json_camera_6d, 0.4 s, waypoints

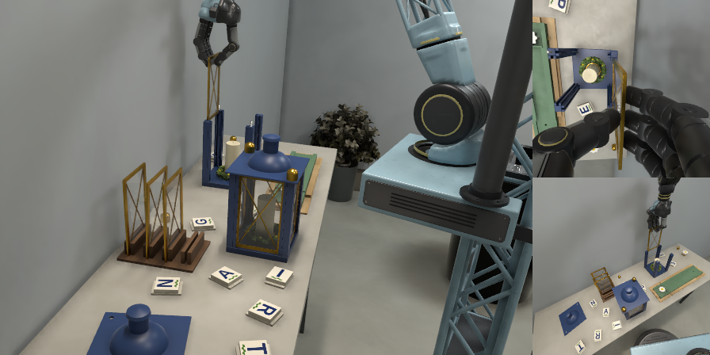R -151 -348 1537, -17 91 38, -97 -23 12, 0, tips 0 -12 175, 30 8 178, 0 9 177, -30 9 178. Camera 651, 7 -92 -38
{"arm": {"position": [-0.151, -0.348, 1.537], "rotation": [-0.199, 0.351, -0.915, -0.965, -0.232, 0.121], "gripper": 0.000, "thumb": [0.000, -0.012, 0.175], "index": [0.030, 0.008, 0.178], "middle": [0.000, 0.009, 0.177], "ring": [-0.030, 0.009, 0.178]}}

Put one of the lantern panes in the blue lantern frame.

{"arm": {"position": [-0.158, -0.236, 1.583], "rotation": [-0.199, 0.351, -0.915, -0.965, -0.233, 0.120], "gripper": 0.000, "thumb": [0.000, 0.011, 0.163], "index": [0.030, -0.005, 0.172], "middle": [0.000, -0.002, 0.173], "ring": [-0.030, -0.005, 0.171]}}
